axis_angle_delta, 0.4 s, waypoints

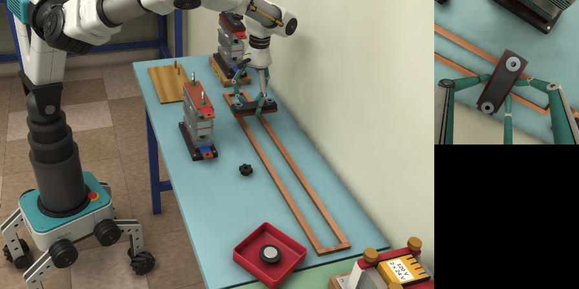R 518 -427 64, -1 0 -100, 35 94 -1, 47, tips 0 -45 199, 19 14 198, -17 14 197. Camera -305 -1292 828, 49 62 -61, 80 -60 4

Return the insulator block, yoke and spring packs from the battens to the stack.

position: -4.3 0.4 9.5; rotation: -0.01 0.01 1.00 15.5; gripper: 3.2; thumb: 0.0 2.7 -0.5; index: 0.2 -1.6 -0.2; middle: -0.2 -1.7 -0.2
